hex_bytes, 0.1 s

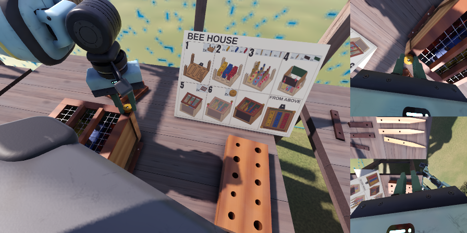R 473 178 28, 0 100 0, 3 0 -100, 14. L -132 317 286, 1 100 0, -96 1 -28, 23. Base. Head 29 52. Camera 480, 0 78 62, 100 0 0

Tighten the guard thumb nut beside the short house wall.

800800800800800800DEC7FF800800803813AA1D71800800800800800
